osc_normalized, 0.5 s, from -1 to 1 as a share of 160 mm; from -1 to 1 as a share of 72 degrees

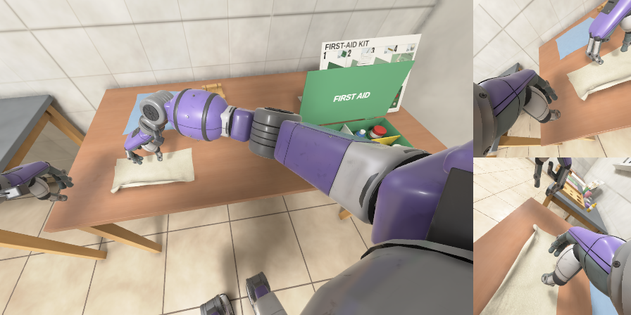R 558 95 65, 0 -1 -100, 35 94 -1, 49, tips 15 15 124, 24 79 125, 6 79 125, -10 40 66. L 501 303 120, 0 0 -100, -100 9 0, 22, tips 15 -28 125, 24 -65 126, 6 -66 126, -10 -40 66. Base. Head -25 55. Camera 134 -31 545, 52 -24 -82, -42 -91 0

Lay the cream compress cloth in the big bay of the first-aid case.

[0.047, 0.033, -0.280, 0.008, 0.001, 0.057, -0.03, 0.000, 0.000, 0.000, 0.000, 0.000, 0.000, 0.000, 0.000, 0.000, 0.000, 0.000, 0.000, 0.000, 0.000, 0.000, 0.000, 0.000, 0.000, 0.54, 0.000, 0.000, 0.000, 0.000, 0.000, 0.000, 0.000, 0.000, 0.000, 0.000, 0.000, 0.000, 0.000, 0.000, 0.000, 0.000, 0.000]
